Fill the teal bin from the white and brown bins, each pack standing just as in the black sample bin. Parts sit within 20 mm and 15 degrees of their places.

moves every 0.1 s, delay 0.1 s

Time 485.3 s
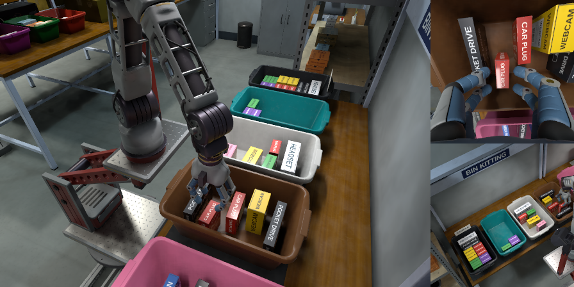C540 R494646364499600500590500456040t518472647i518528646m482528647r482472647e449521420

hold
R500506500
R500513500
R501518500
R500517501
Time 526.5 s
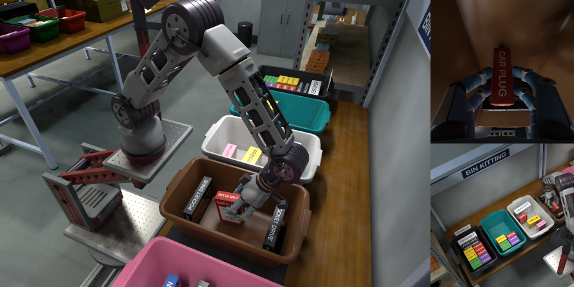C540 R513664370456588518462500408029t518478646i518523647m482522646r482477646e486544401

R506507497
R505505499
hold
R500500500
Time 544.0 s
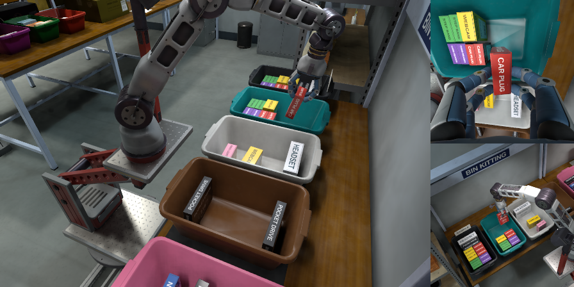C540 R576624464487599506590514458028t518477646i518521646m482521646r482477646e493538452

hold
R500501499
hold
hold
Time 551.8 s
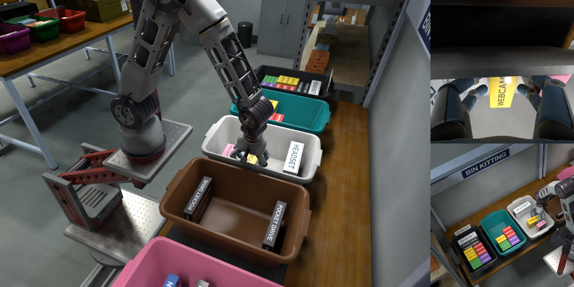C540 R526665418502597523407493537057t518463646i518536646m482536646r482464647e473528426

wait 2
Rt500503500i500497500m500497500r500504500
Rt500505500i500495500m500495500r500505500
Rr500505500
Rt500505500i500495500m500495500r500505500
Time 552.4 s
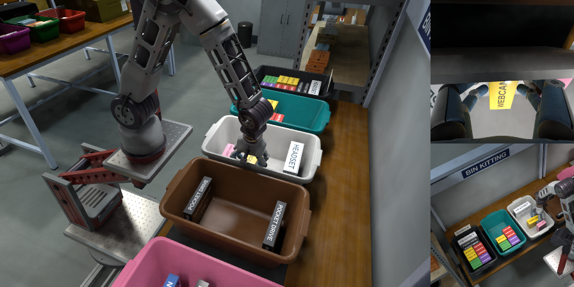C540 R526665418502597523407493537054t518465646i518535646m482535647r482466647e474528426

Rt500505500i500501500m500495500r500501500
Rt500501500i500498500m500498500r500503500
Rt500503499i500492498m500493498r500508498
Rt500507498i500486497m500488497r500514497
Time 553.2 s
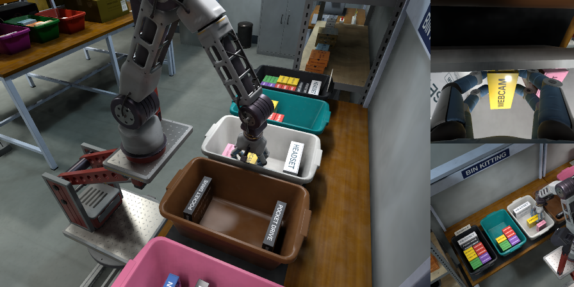C540 R526661418502597523407493537045t518470646i518531646m482529646r482468647e472527427

R500444500500494498500
R499438499499491498500
R498438496498483496500
R496441491496471493500
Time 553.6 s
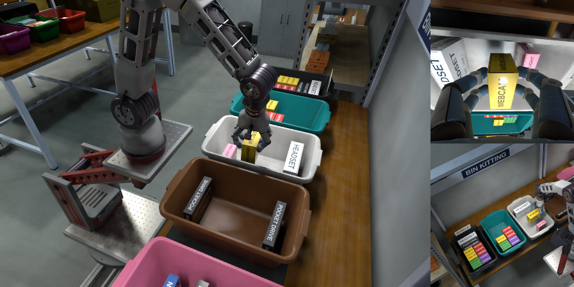C540 R526638417502598522404496527045t518470646i518531646m482529646r482468647e457521433

R495450487494461490500
R494463485492455489500
R493476484491452490500
R493484483491451491500
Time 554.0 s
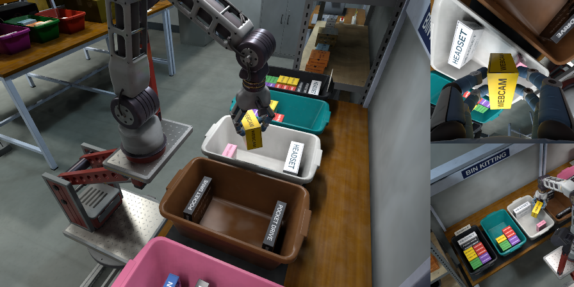C540 R524620412506599514405510471045t518470646i518531646m482529646r482468647e444517439

R493490483490451492500
R493494483489451493500
R493497484489450495500
R494498483491450498500
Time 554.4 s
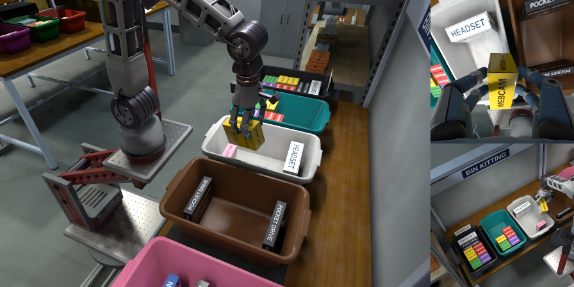C540 R521616405510599505447509415045t518470646i518531646m482529646r482468647e438517441

R493498483492450500500
R494499482494450502500
R494499482496450504500
R495500482499450507500
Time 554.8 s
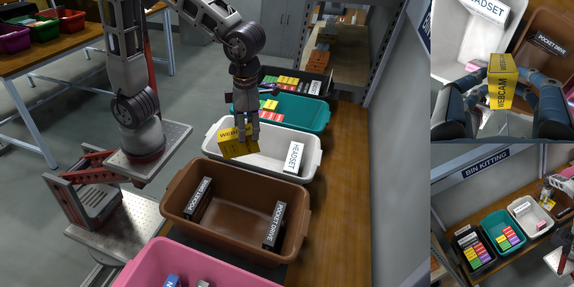C540 R518615397507600501516500401045t518470646i518531646m482529646r482468647e438516441

R494500483501450508500
R495500483504451509500
R495500483508452510500
R496501483512452511500
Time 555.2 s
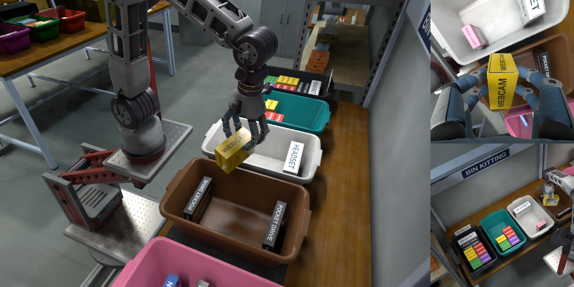C540 R516615391493600505575508435045t518470646i518531646m482529646r482468647e444518436

R496502483516453511500
R496503484519455511500
R496504483522456510500
R496506483524457509500
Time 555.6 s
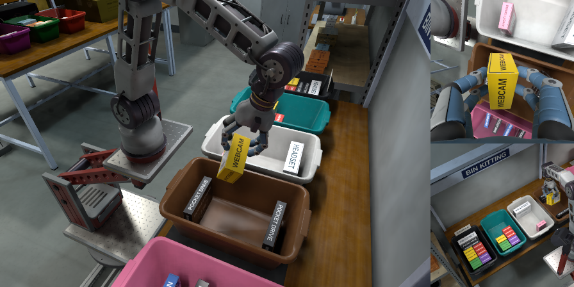C540 R513616384471594518595530498045t518470646i518531646m482529646r482468647e457522426

R496509484527459508500
R496513484530461507500
R496521484533463505500
R496530484536464504500
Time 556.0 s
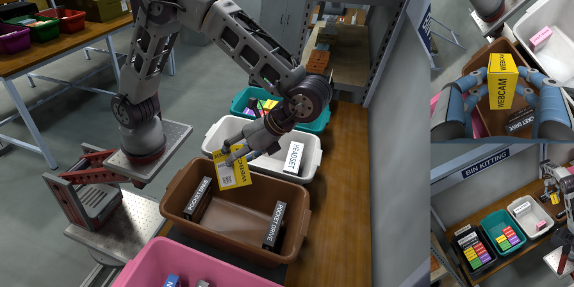C540 R511620377448580530575525561045t518470646i518531646m482529646r482468647e472531413

R496539485533469502500
R497547488527478501500
R497545493518486501500
R499536497509493500500
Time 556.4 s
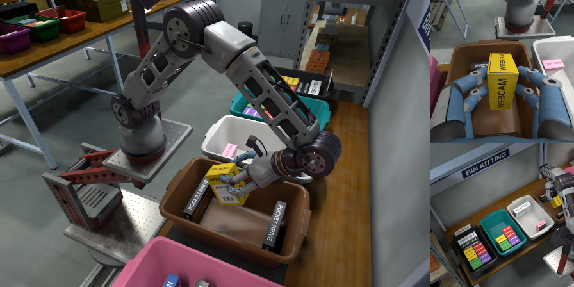C540 R509636372433563539545493589045t518470646i518531646m482529646r482468647e486546400

R499521500
R500510500500500500500
R501504500
R501501500
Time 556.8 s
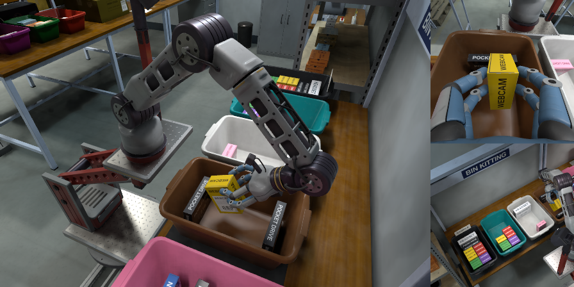C540 R508644372431561539542489590045t518470646i518531646m482529646r482468647e491552396

hold
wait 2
R500508500t500506499i500491498m500492498r500512497
R500517500t500504499i500493499m500494499r500510498
R501523500499500501500t500503499i500494499m500495499r500508498
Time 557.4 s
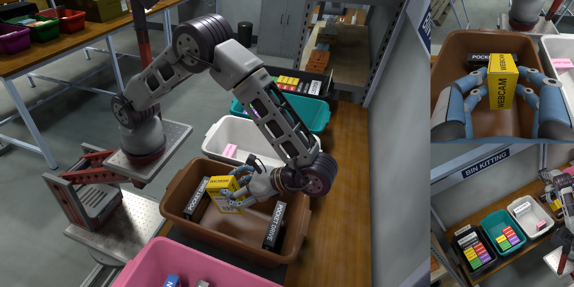C540 R509645372432562539542489590045t518470646i518531646m482529646r482468647e491552396

R501522501i500495499m500496499
R502519501r500507498
R502514500t500502500i500495499r500506499
R505509497i500495499
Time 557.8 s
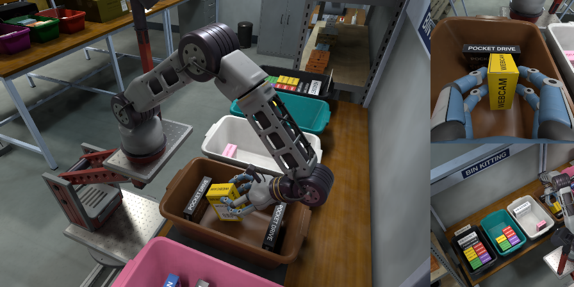C540 R509654372431561539542490590046t518470646i518532646m482530646r482468646e494557394

R508505496m500496499
R510505496m500497500
R510505496i500496500r500506499
R510505495
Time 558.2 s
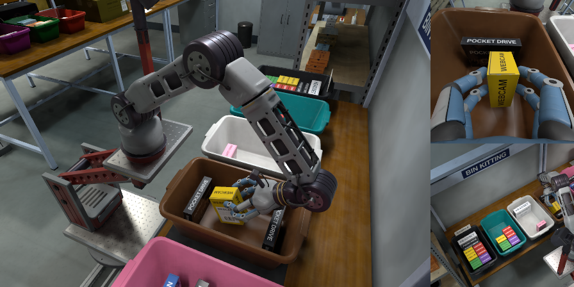C540 R512657371431561539542490590047t518469646i518532646m482530646r482468646e497560393

R510506495
R509507496m500495499r500504499
R509507497
R508507497
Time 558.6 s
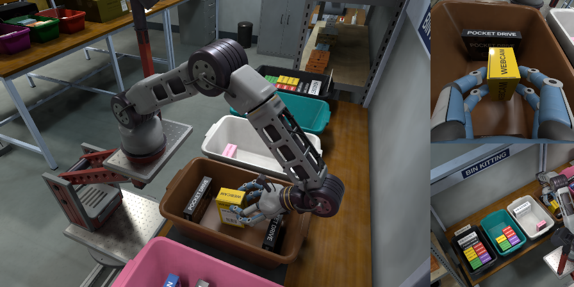C540 R516659369431561539542490590047t518470646i518533646m482531647r482468646e499565391

R507506497
R504504498
R502502499
hold
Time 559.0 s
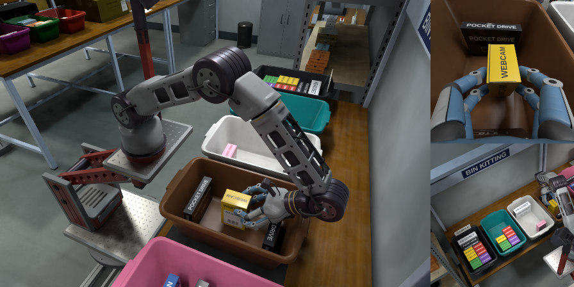C540 R519662368431561539542490590047t518470646i518532646m482531647r482468646e501568390

hold
Rt500501500i500498500m500498500r500502500
Rt499500500i500499500m500500501r500500501
Rt500499500i500501500m500501500r500499500
Rt500499500
Rt500499500i500501500m500501499r500499499
Rt500498500i500501500m500502500r500498500
Rt500495500i500505500m500505500r500495500
Rt500495500m500505500
Rt500496500r500497500
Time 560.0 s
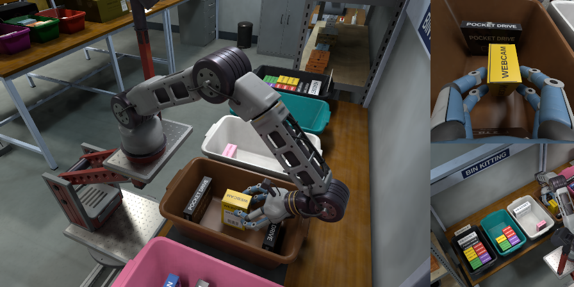C540 R519662368431561539542490590053t518467646i518535647m482534647r482465646e501568390

Ri500501500
R501497499
R503490499
R503483498499501499500
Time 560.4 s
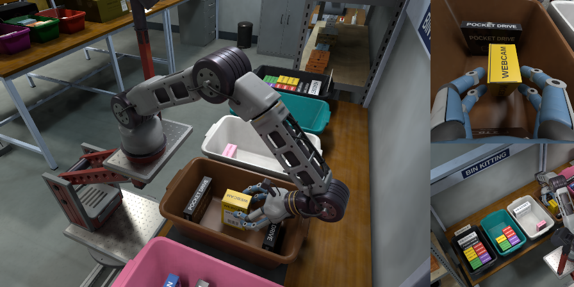C540 R519662368431561539542490590059t518463646i518538647m482537647r482463646e501568390

R502478499498501498500
R498475500495500491500
R492473503489500479500
R487473505484501470500
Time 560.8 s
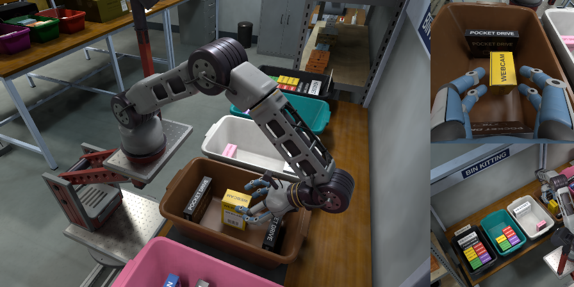C540 R520654367435566537542491590060t518463646i518538647m482538647r482463646e498561393

R486479506481501466500
R486487506480501464500
R485491506481501464500
R486494505482501467500
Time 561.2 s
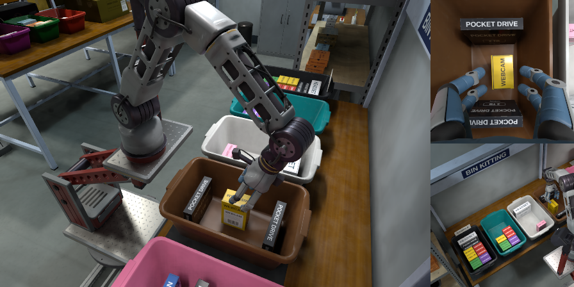C540 R515646369472595516540496592060t518463646i518538647m482538647r482463646e473533409

R490497505486501474500
R493498503491501482500
R497500501495500490500
R498499500497500495500
